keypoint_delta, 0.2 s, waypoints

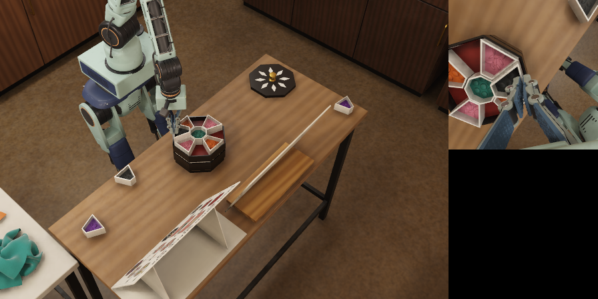R -161 1330 1152, -1 100 1, -100 -1 -7, 2. Base. Camera 1479, 1 78 62, 100 -1 0

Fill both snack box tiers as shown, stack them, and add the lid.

R499515501496501499505501500 B500500500
